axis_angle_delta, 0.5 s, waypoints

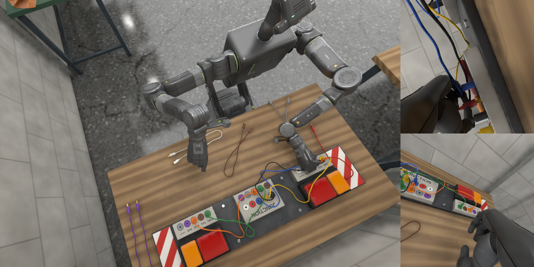R 422 -469 1042, 0 0 -100, 92 -38 0, 15, tips 17 26 107, 17 68 108, 6 43 74, -10 40 66, -22 39 59. L 644 17 903, 62 73 -29, -77 63 -8, 1, tips 17 -35 106, 19 -57 108, 6 -45 62, -10 -43 56, -22 -42 51. Base. Camera 552 -508 1781, -30 9 -95, 40 91 -4

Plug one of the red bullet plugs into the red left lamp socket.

right position: 0.0 0.0 0.0; rotation: -0.50 -0.86 -0.14 0.1; gripper: 1.5; thumb: 0.0 -0.1 0.0; index: 0.0 0.0 0.0; middle: 0.0 0.0 0.1; ring: 0.0 0.0 0.0; little: 0.0 0.0 -0.1
left position: 0.0 -0.2 -0.5; rotation: 0.75 0.57 -0.33 0.7; gripper: 0.0; thumb: 0.4 -2.8 -2.1; index: 0.6 2.7 -2.2; middle: 0.0 0.0 0.0; ring: 0.0 0.0 0.0; little: 0.1 0.1 -0.1
base: 0.0 0.0 0.0
